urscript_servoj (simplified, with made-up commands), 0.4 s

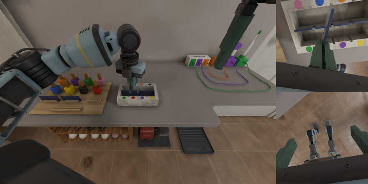R joints 161 26 -85 93 -53 108 -105, 422 -100 329, 0 0 -100, 0 -100 0, 110. L joints 124 37 -78 94 88 -102 56, 562 195 103, 6 1 -100, 0 -100 -1, 3. Torso joints 319. Base. Camera 220 30 406, 69 27 -67, 36 -93 0
right: servoj([2.8039, 0.4509, -1.4789, 1.6236, -0.9307, 1.8850, -1.8360])
right: rq_move(0)
left: servoj([2.1607, 0.6407, -1.3563, 1.6326, 1.5440, -1.7728, 0.9816])
left: rq_move(249)
set_torso([0.319])
set_base([0.000, 0.000, 0.0000])

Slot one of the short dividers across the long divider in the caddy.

right: servoj([2.8033, 0.4505, -1.4791, 1.6245, -0.9308, 1.8840, -1.8351])
left: servoj([2.1580, 0.4687, -1.3645, 1.4897, 1.4952, -1.7645, 1.2783])
left: rq_move(255)
